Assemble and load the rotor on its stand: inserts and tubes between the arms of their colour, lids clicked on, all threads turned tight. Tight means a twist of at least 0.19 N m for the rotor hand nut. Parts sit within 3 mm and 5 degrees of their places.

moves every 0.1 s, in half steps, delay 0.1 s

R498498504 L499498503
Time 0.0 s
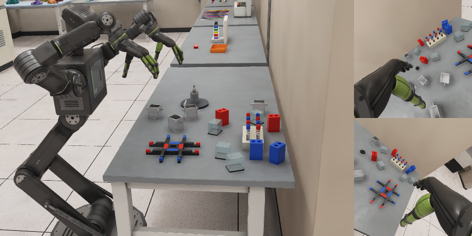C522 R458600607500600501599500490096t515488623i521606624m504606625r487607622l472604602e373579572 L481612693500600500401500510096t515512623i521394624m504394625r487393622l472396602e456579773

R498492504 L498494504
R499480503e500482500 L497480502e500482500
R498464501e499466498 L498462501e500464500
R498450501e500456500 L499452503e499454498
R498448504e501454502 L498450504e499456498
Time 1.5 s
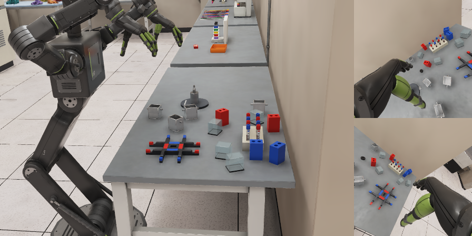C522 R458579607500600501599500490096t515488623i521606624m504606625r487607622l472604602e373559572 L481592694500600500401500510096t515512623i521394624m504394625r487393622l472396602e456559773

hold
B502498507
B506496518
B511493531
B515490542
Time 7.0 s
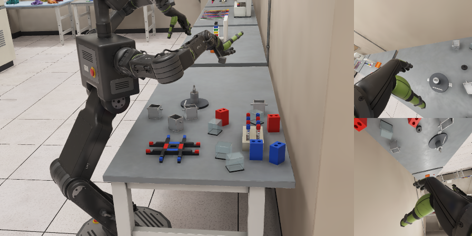C522 R555595674587490549473572564096t515488623i521606624m504606625r487607622l472604602e485585571 L497592745500600500415500447096t515512623i521394624m504394625r487393622l472396602e428559792

R447622434462516566500e485504491
R433604419459512558500e477502491
R424588416459510555500e472498487
R416574419463506553500e472496490
R409560423465502552500e473502489
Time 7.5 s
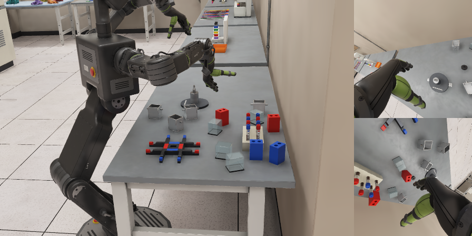C522 R538628653578555529438565544096t515488623i521606624m504606625r487607622l472604602e479586569 L497592745500600500415500447096t515512623i521394624m504394625r487393622l472396602e428558792

R406544430470500549500e475506490
R405532435474498548500e476506492
R407524441476496547500e477506491
R413514447480494542500e480508494
R420506454483494540500e481510493
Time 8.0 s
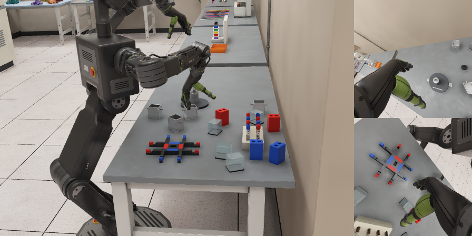C522 R512640634544589510413540528096t515488623i521606624m504606625r487607622l472604602e472587566 L497592745500600500415500447096t515512623i521394624m504394625r487393622l472396602e428558792

R426498460488492536500e483510497
R435494466490492533500e481508493
R443492471491492527500e486510497
R450492475492492524500e488508496
R458492480495494522500e489504498
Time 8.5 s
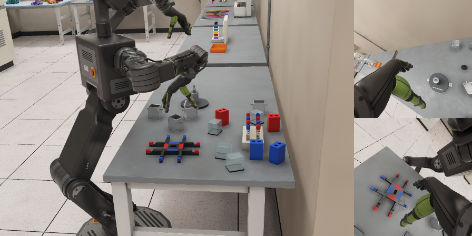C522 R492640623514599503402513517096t515488623i521606624m504606625r487607622l472604602e466590564 L497592745500600500415500447096t515512623i521394624m504394625r487393622l472396602e428558792

R466492484496494519500e494504499
R475492488497494514500e493502497
R483494492498496508500e493504497
R489494498
R496496501498500501500
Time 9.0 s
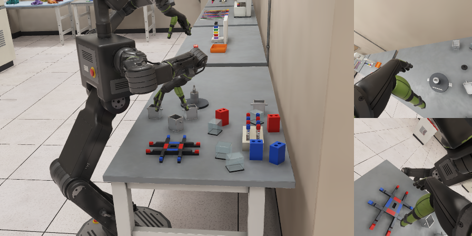C522 R485639619500600500401500513096t515488623i521606624m504606625r487607622l472604602e464591563 L497592745500600500415500447096t515512623i521394624m504394625r487393622l472396602e428559792

hold
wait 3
R497498502
hold
R497496502
hold
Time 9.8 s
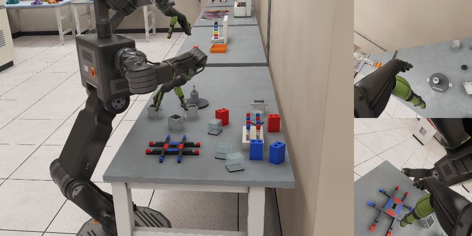C522 R485639619500600500401500513096t515488623i521606624m504606625r487607622l472604602e464591563 L497592745500600500415500447096t515512623i521394624m504394625r487393622l472396602e428559792

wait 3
Ri501500500r500492501l500499501
Ri502500500m501500500r500462496l502480507
Ri502500500m502500500r502438471l505448498
Rm502500500r502448450l507438471
Rr503476452l505461452
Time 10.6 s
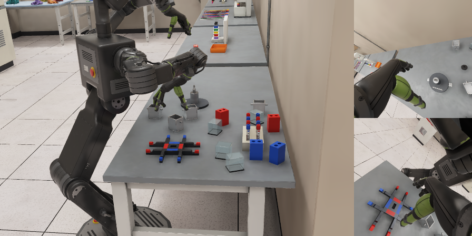C522 R485639619500600500401500513096t515488623i523605624m505606625r487564615l474578609e464591563 L497592745500600500415500447096t515512623i521394624m504394625r487393622l472396602e428559792

Rr501496474l502488463
Rl500501483
Rr500500498
R500506500r500500499
R501518497e499484503
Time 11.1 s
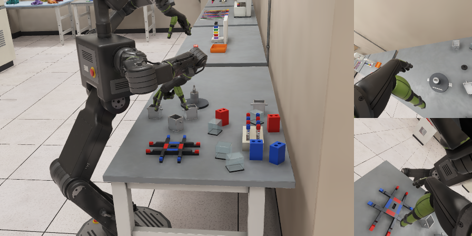C522 R485639619500600500401500513096t515488623i523606624m506606625r490540567l478539561e464591563 L497592745500600500415500447096t515512623i521394624m504394625r487393622l472396602e428559792

R502536496e498478501
R501556497e503490501
R500568500
R498568501
R496558501
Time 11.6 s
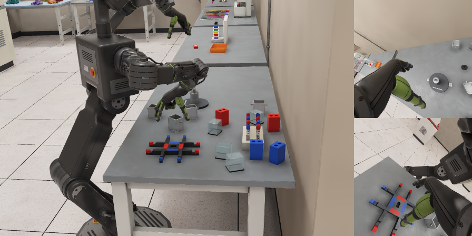C522 R485651618500600500401500513096t515488623i523606624m506606625r490540566l478539560e466588564 L497592745500600500415500447096t515512623i521394624m504394625r487393622l472396602e428559792

R497544499
R498528501
hold
hold
hold
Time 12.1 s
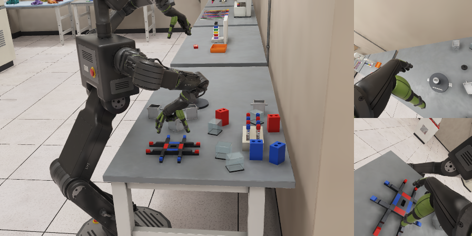C522 R485662618500600500401500513096t515488623i523606624m506606625r490540566l478539560e469589565 L497592745500600500415500447096t515512623i521394624m504394625r487393622l472396602e428559792

hold
R499514503
R501532504
R503540505
R503542505
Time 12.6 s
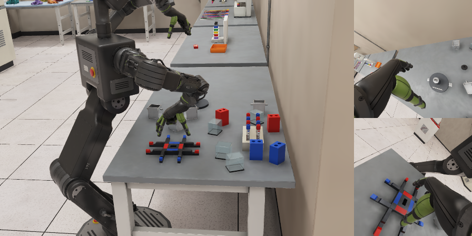C522 R486667619500600500401500513096t515488623i523606624m506606625r490540566l478539560e471589565 L497592745500600500415500447096t515512623i521394624m504394625r487393622l472396602e428559792

R502536503502500499500
R499526503501500497500
R497512502
R498502501
hold
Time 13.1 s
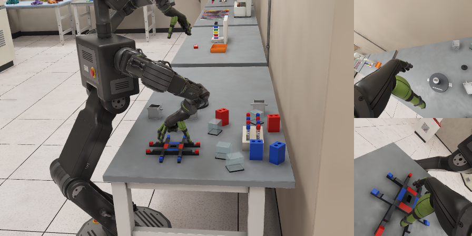C522 R487675620501600500401501513096t515488623i523606624m506606625r490540566l478539560e476591567 L497592745500600500415500447096t515512623i521394624m504394625r487393622l472396602e428559792

hold
R498508501t500505501i500493501m500495500
R499520503i500492501
R499528503t500505501i501493501m500495500
R498532501t500507500i501495500m500495500
R500524500i500495500m500499500
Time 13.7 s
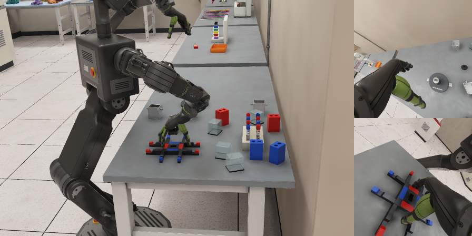C522 R487679620500600500401500513092t515493624i523598625m506602625r490540566l478539560e479592568 L497592745500600500415500447096t515512623i521394624m504394625r487393622l472396602e428559792

Rt500505500i500493500
R502506499t500506500i500497501m500501500
Rt500506500
Rt500506500
Rt500507500i500494501m500496500l500500499
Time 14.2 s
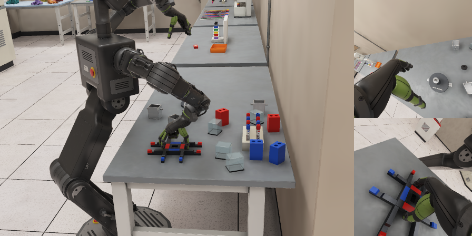C522 R487682620500600500401500513082t515502624i524598625m506601625r490540566l478539560e481593569 L497592745500600500415500447096t515512623i521394624m504394625r487393622l472396602e428559791

Rt501522499i499485501m500488500r500500497l501500498
Rt502537495i498477501m500481499l501500497
Rt502542493i498475501m500481499r500500497
Rt503544492i498473500m500479499r500500497l501500497
Rt503544491r500500497
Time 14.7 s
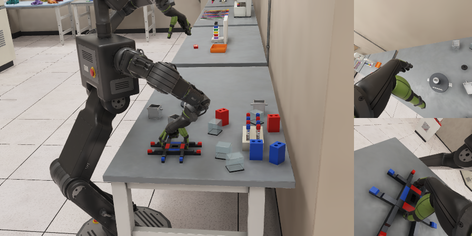C522 R487682620501600500401501513077t515505624i524597625m506597625r490540563l479539557e480592568 L497592745500600500415500447096t515512623i521394624m504394625r487393622l472396602e428559792

Rr500500497l501500498
Rr500500497l500500498
hold
Rr500501497l500501498
R498494501 L495498503
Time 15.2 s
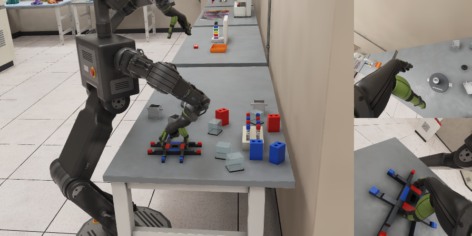C522 R487682620501600500401501513076t515505624i524596625m506597625r490540559l479539554e480592568 L497592745500600500415500447096t515512623i521394624m504394625r487393622l472396602e428559792

R498480501500502500500 L485498517
R498458504500504500500r499501499l500501499 L475496535
R499432513500510500500e465490487 L462496558
R501410523500518500500e461494487 L450496573
R505400544500524500500r500501499l500501499e476502492 L441498589
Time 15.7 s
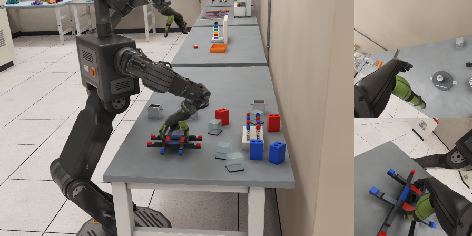C522 R488672621501600500402501519076t515505625i524596625m506597626r490541557l479541552e476591567 L491591754500600500415500447096t515512623i521394624m504394625r487393622l472396602e421561797

R511404564501528502500 L436500599
R517416582501532502500 L437508601
R520432597500534500500 L439518597500500500500
R522446607500536500500 L443540592e405554526
R523458612500540500500 L448564582e407558518
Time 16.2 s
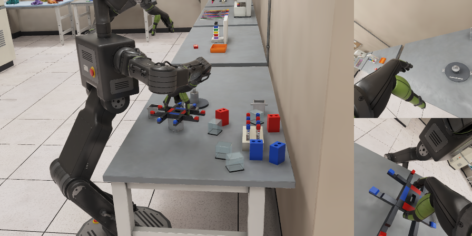C522 R491650642501600500411501546076t515505625i524596625m506597626r490542556l478542551e480594568 L474594781501600500415500447096t515512623i521394624m504394625r487393622l472396602e396572809

R523468616500542500500 L457586566e417560511
R522476617501542502500 L467598548
R524484618503542501500 L477602531
R524490618502544499500 L486600519
R524492618502544499500 L492586510
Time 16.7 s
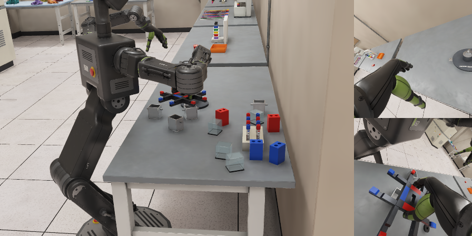C522 R497644675499600499436500577076t515505625i524596625m506597626r490542556l478542551e503600583 L465620795500600500415500447096t515512623i521394624m504394625r487393622l472396602e375588811

R525492620502544499500 L493572504
R524494618502542499500e563506593 L494556502
R525496620503542498500e555498595 L496542501
R524496618502542496500e548498603 L497522499
R525494620502540496500e541498607
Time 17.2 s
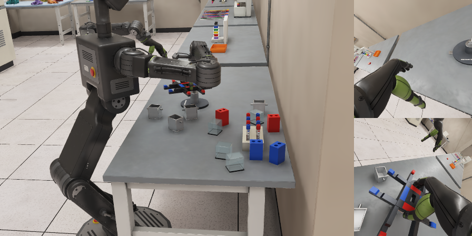C522 R504644707499600499471500596076t515505625i524596625m506597626r490542556l478542551e521603608 L464637796500600500415500447096t515512623i521394624m504394625r487393622l472396602e370595811

R526496617503536498500e531500609 L498498497
R526494617503534498500e522496614
R524498606501530497500e513496604 Le500498500
R522502596502526496500e505498595
R518508579502522496500e499506575
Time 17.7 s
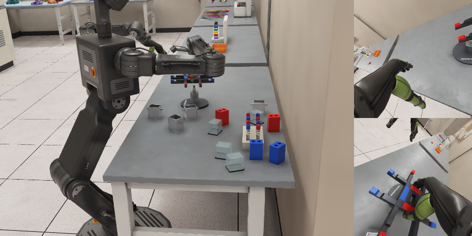C522 R510644739498600500502500600076t515505625i524596625m506597626r490542556l478542551e528602638 L464637797500600500415500447096t515512623i521394624m504394625r487393622l472396602e370595810

R515518560502516496500e496510560
R512524537503510498500e496510538
R507526514502506499500
R503512505
hold
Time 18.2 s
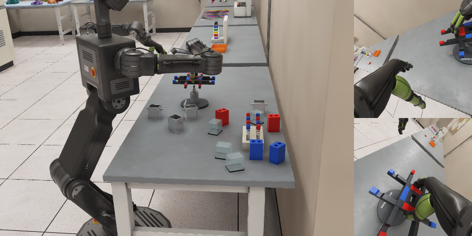C522 R512651751499600500514500599076t515505625i524596625m506597626r490542556l478542551e527605652 L464637796501600500415500447096t515512623i521394624m504394625r487393622l472396602e370595810

R501494497
hold
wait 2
R499494496
R500492493 L498496494
hold
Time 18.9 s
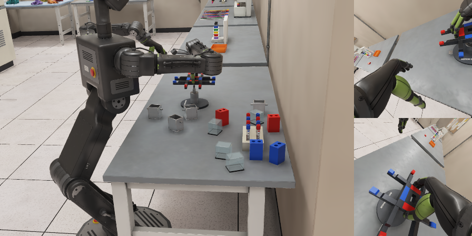C522 R513651751499600501514500599076t515505625i524596625m506597626r490542556l478542551e527605653 L464637796500600500415500447096t515512623i521394624m504394625r487393622l472396602e370595810

hold
Rt504544491m499480498r500501500
hold
R497496495501502497500
R493498493499506496500
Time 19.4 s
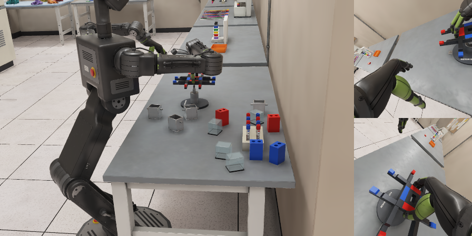C522 R513651751499600501514499599076t516505625i524596625m506596625r490543556l478542551e527605652 L464637796501600500415500447096t515512623i521394624m504394625r487393622l472396602e370595811

R492498491498506497500 L498496497
hold
hold
hold
R498498497500498500500
R497500495500496500500
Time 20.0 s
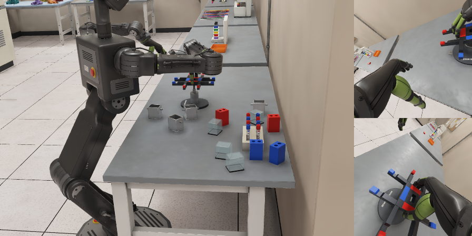C522 R512652750501600500517500599076t516505625i524596625m506596625r490543556l478542551e527605652 L464637796501600500415500447096t515512623i521394624m504394625r487393622l472396602e370595810

R498504497
R499506496500498500500
R498510497
R499514498
R499518498
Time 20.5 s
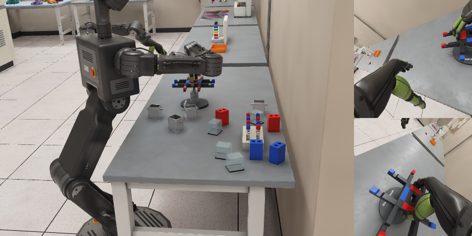C522 R511655750501600499515501599076t516505625i524596625m506596625r490543556l478542551e527607652 L464637796501600500415500447096t515512623i521394624m504394625r487393622l472396602e370595810

R499520496
R499522496t502544491m500480498
R501522497
R498518497
R498510497
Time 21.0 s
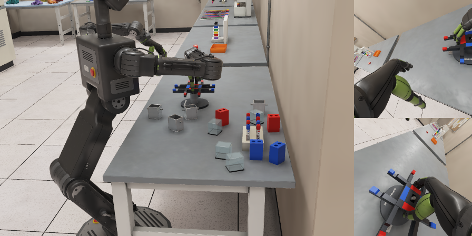C522 R512662750501600499515501599076t516505625i524596625m506596625r490543556l478542551e526611652 L464637796501600500415500447096t515512623i521394624m504394625r487393622l472396602e370595810

R498502497
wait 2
R498498497t501534495i499480501m500485499
Rt500512500i500493501m500495500
Rt500499500i500501500m500501500
Rt500497500i500503500m500503500
Rt501496499i500505500m500505500
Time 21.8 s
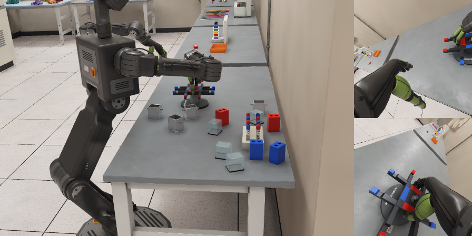C522 R512664750501600499515500599079t515503624i524597625m506598625r490543556l478542551e526612652 L464637796501600500415500447096t515512623i521394624m504394625r487393622l472396602e370595810

R499496496t501482497i500509499m500509500r500499502l500498504
R501488497t500486499i500506499m500507500r500498506l500499503
R501478497t499493500i500501500m500503500r500498506l501498505
R499470498t499502501i500496502m501497500r500500502l500500503
R501468497t500504501m501496500r500500502l500500503
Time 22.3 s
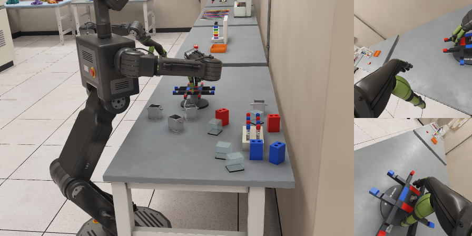C522 R511662750501600499515501599096t515487623i524606624m506607626r490541561l478540555e526611652 L464637796501600500415500447096t515512623i521394624m504394625r487393622l472396602e370595811

R501478497r500500502l500500502
hold
Rr500500502l501500501
R498498497r500500502l501500501
hold
Rr500500501
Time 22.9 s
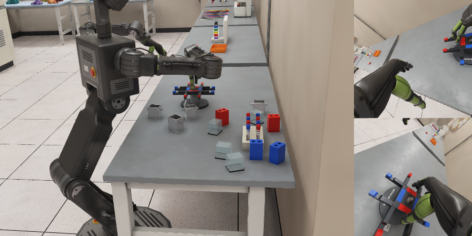C522 R512658750501600499515501599095t515492624i524601626m507603625r490541565l479540558e527609652 L464637796501600500415500447096t515512623i521394624m504394625r487393622l472396602e370595811

Ri499502499m499493500
Rt500498500i496503499m498471494
Rt500497499i494505498m499449473
Rt500497499i494506497m500453456l500499501
Rm497474461
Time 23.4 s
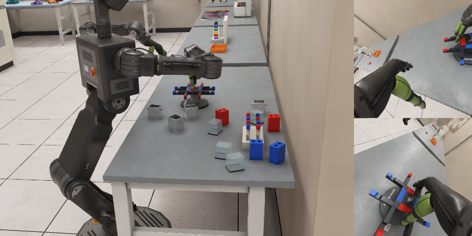C522 R511658750501600499515501599077t515489623i521601626m508561609r490541566l479540559e527609652 L464637796501600500415500447096t515512623i521394624m504394625r487393622l472396602e370595811

Rm500489479
Ri498505498m501498494
Rm501499495
hold
hold
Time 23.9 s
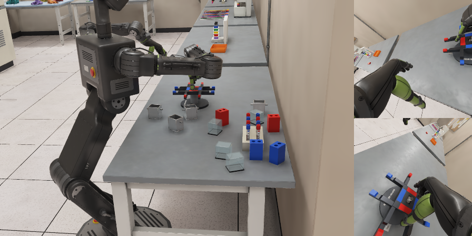C522 R511658750501600499515501599070t515488623i516603625m506544576r490541566l479539560e527609652 L464637796501600500415500447096t515512623i521394624m504394625r487393622l472396602e370595811

Rm500500499
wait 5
R505480490500494500500t500516502i500489501e503480493
R513464480500486500500t500517502i500488501e505476478
R527462456500474500500t500514501i500488500e505482456
R540472433501462502500t500510499i500491499e503490436
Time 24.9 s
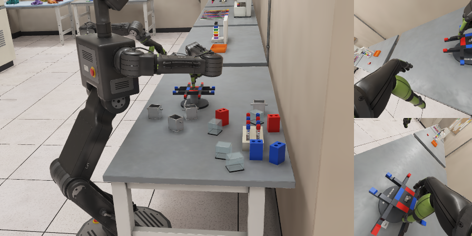C522 R513654748502600499510501600053t515500625i516593626m506543574r490541566l479539560e527606650 L464637796501600500415500447096t515512623i521394624m504394625r487393622l472396602e370594811

R552480416502450503500t500503500i500497500
R561486407502442503500t500517499i500483499m500500498r500500498l500501498
R562496405501438502500t500507500i500493500m500500499r500499500l500501500
R559504407501436502500t501521497i501480497m500500498r500500498l500500498
R555516412501436502500t500494500i500506500m500500501r500500501l500500501
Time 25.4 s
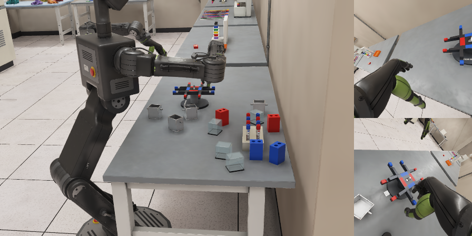C522 R528650726500600501463499593028t515517624i516576625m506543573r490540565l479539559e527606631 L464637796501600500415500447096t515512623i521394624m504394625r487393622l472396602e370594810

R552526418501442502500
R539538436499454503500i499511501
R528548451498464501500
R515548471497474499500e500510514
R506540487497484499500
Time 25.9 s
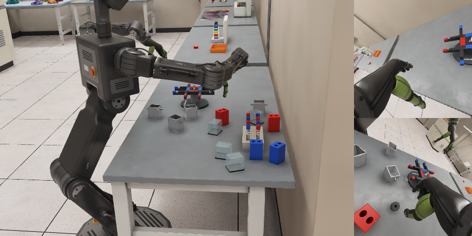C522 R541658707498600503424497565036t515511624i515582625m506543574r490540566l478539560e526612629 L464637796501600500415500447096t515512623i521394624m504394625r487393622l472396602e370594810

R501522497
R499506498500498500500
R499498498
hold
hold
hold
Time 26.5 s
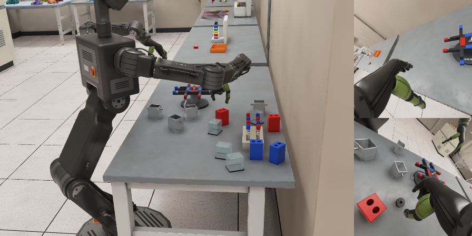C522 R542664706498600502420497560036t515511624i515582625m506543574r490540566l478539560e526613631 L464637796501600500415500447096t515512623i521394624m504394625r487393622l472396602e370594810

hold
R497500499
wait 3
R498512497
R496528498499500498500
R495538496497500499500
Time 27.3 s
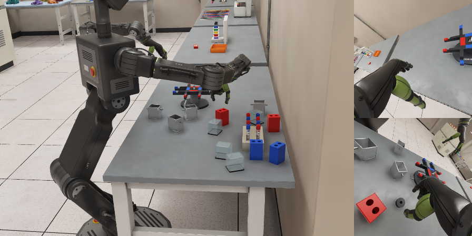C522 R541665706498600502420497560036t515511624i515582625m506543574r490540566l478539560e526614631 L464637796501600500415500447096t515512623i521394624m504394625r487393622l472396602e370594810

R495540496497500499500
R495534496
R496524498
R497512499
R499504498
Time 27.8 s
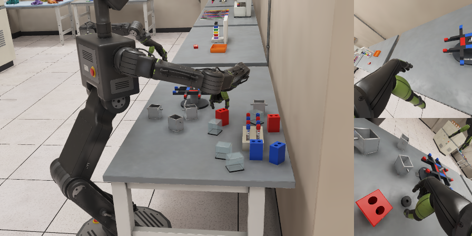C522 R541675706498600500420499560036t515511624i515582625m506543574r490540566l478539560e525618632 L464637796501600500415500447096t515512623i521394624m504394625r487393622l472396602e370594811

hold
hold
R499506498t500506500i500495500
R499518498
R499528498t500506500i500495500
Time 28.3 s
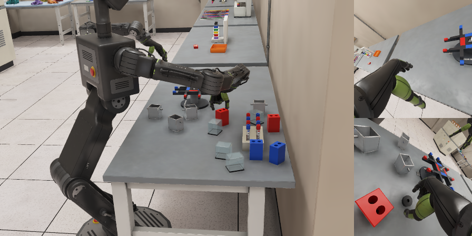C522 R541677706498600500420499560035t515512624i515581625m506543574r490540566l478539560e525619632 L464637796501600500415500447096t515512623i521394624m504394625r487393622l472396602e370594810

R499528498t500504500i500495500
R498518497t500503500i500495500
Rt500503500i500495500
R499500498t500504500i500495500
Rt500504500i500495500
